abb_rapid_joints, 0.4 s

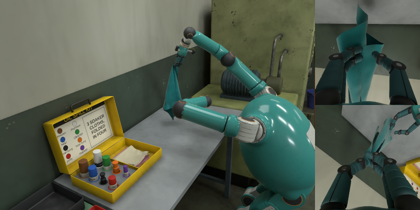R joints 159 35 -83 39 89 -107 -97, 619 -93 1292, 49 -18 -85, -53 72 -45, 0, tips 0 -3 145, 12 2 146, -12 3 147. L joints 124 38 -86 111 25 -87 12, 608 -61 1017, 94 -13 -31, 14 99 0, 20, tips 0 19 145, 12 -18 147, -12 -18 146. Torso joints 381. Base. Camera -148 1312 1643, 52 -77 -37, -84 -53 -6
T_ROB_R: MoveAbsJ [158.5,34.8,-83.2,39.1,89.2,-106.7,-96.8], vmax, fine, tool0;
T_ROB_R: g_MoveTo 0.0;
T_ROB_R: Set_thumb [0.0,-2.6,144.9];
T_ROB_R: Set_index [11.5,1.6,146.2];
T_ROB_R: Set_middle [-11.5,3.3,147.1];
T_ROB_L: MoveAbsJ [124.1,37.8,-86.0,111.4,25.2,-87.4,11.5], vmax, fine, tool0;
T_ROB_L: g_MoveTo 19.7;
T_ROB_L: Set_thumb [0.0,18.7,145.4];
T_ROB_L: Set_index [11.5,-18.4,146.8];
T_ROB_L: Set_middle [-11.5,-17.8,146.3];
Set_torso [381.5];
Set_base [0.0,0.0,0.0];

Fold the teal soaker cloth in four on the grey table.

T_ROB_R: MoveAbsJ [158.5,34.7,-83.2,39.0,89.2,-106.7,-96.8], vmax, fine, tool0;
T_ROB_R: g_MoveTo 0.2;
T_ROB_R: Set_thumb [0.0,28.3,122.6];
T_ROB_R: Set_index [11.5,-22.1,131.6];
T_ROB_R: Set_middle [-11.5,-23.2,131.1];
T_ROB_L: MoveAbsJ [124.1,37.9,-86.1,111.3,25.2,-87.3,11.5], vmax, fine, tool0;
T_ROB_L: g_MoveTo 19.6;
T_ROB_L: Set_thumb [0.0,19.0,145.5];
T_ROB_L: Set_middle [-11.5,-18.2,146.4];
Set_base [0.0,0.2,0.0];
